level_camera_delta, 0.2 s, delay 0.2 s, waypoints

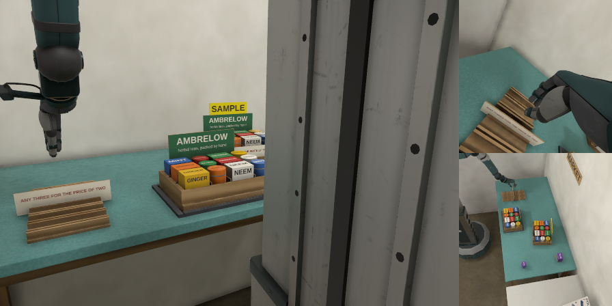R -392 171 717, -14 98 10, -46 -16 88, 13, tips 15 32 125, 21 60 125, 5 61 125. Base. Camera 322, 0 25 97, 100 0 0

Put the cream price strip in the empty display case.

R500537501500500500499t500500500i500500500m500500500 B500500500
